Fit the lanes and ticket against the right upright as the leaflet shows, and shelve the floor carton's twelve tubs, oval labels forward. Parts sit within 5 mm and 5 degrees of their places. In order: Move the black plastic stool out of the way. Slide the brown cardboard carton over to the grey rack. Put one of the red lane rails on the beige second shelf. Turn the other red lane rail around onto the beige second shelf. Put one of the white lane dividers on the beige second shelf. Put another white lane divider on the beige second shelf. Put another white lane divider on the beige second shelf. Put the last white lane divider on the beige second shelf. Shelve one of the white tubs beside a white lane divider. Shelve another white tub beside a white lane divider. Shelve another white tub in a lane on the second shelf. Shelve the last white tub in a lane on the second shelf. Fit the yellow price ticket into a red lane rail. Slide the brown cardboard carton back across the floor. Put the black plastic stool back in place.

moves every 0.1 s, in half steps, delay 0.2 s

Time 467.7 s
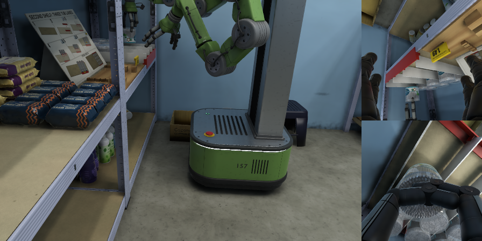C523 R426552703500600500554500416000t518527595i518496618m482549647r482451647e490506663 L476557598457578546417487445126t518574647i518426647m482426647r482574647e540565533

R502548497
R501548498
R501542498
R501532498502500501500
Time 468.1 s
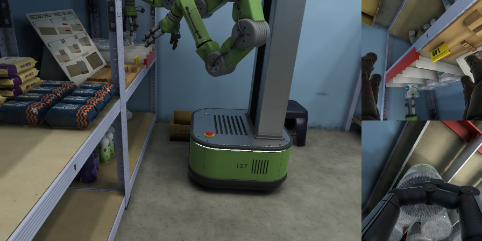C523 R426559702500600500552500414000t518527596i518497618m482549647r482451647e490511663 L476557598457578546417487445126t518574647i518426647m482426647r482574647e540565533

R498520499
R496512499
R496510499
R498510499
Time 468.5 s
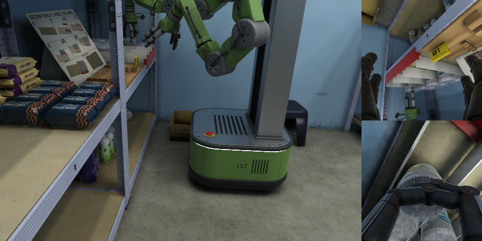C523 R426567703500600500552500414000t518527595i518496618m482549647r482451647e491516662 L476557598457578546417487445126t518574647i518426647m482426647r482574647e540565533

R501508498
R501506498
hold
hold
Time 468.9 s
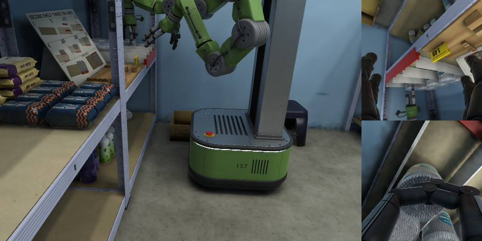C523 R425569703500600501552501414000t518527596i518497618m482549647r482451647e490517662 L476557598457578546417487445126t518574647i518426647m482426647r482574647e540565533

Rt500502506m500506500r500494500
Rm500510500r500490500
Rt500502507m500512499r500488499
Ri500492490m500507499r500493499
Rt500502509m500499500r500501500
